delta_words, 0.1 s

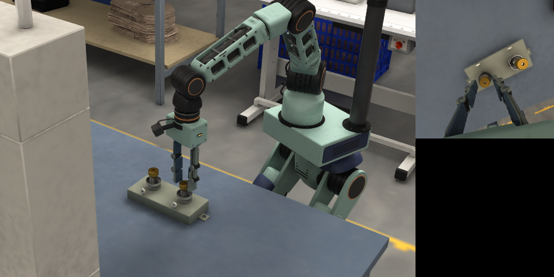R -27 969 1453, -1 100 -1, -69 0 72, 43. Base. Camera 1068, 2 50 86, 100 -3 0

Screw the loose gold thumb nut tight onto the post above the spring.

R up 19 tipaway 0
